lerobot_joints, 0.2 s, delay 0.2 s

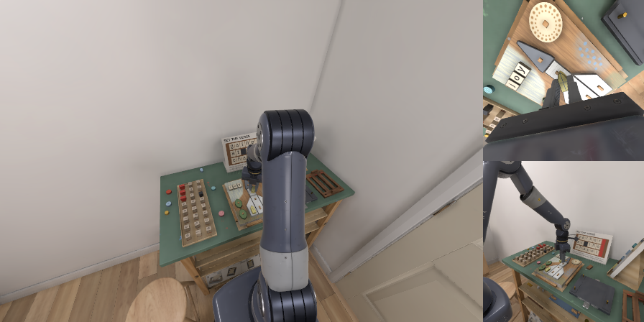R joints 15 37 91 0 52 18, 485 -114 75, 0 0 -100, -54 -84 0, 17. Torso joints 517. Base. Camera 21 124 702, 71 -26 -65, -35 -94 0
{"j1.pos": 15.0, "j2.pos": 37.0, "j3.pos": 91.5, "j4.pos": -0.2, "j5.pos": 51.6, "j6.pos": 18.1, "grip.pos": 16, "t1.pos": 517.3, "forward.pos": 0.0, "left.pos": 0.0, "turn_left.pos": 0.0}

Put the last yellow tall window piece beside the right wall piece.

{"j1.pos": 18.9, "j2.pos": 32.3, "j3.pos": 99.7, "j4.pos": -0.4, "j5.pos": 47.9, "j6.pos": -2.9, "grip.pos": 0, "t1.pos": 517.4, "forward.pos": 0.2, "left.pos": -0.2, "turn_left.pos": 0.0}
